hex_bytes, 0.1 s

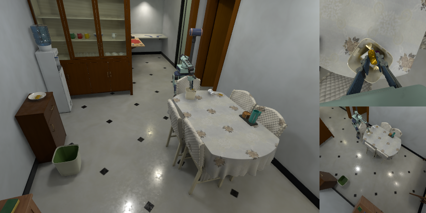R 521 1087 2172, 16 98 -14, -67 0 -74, 24. Base. Camera 2031, 3 55 83, 100 -6 0

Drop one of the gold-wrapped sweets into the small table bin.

7EE80981D85380265AD86800800800
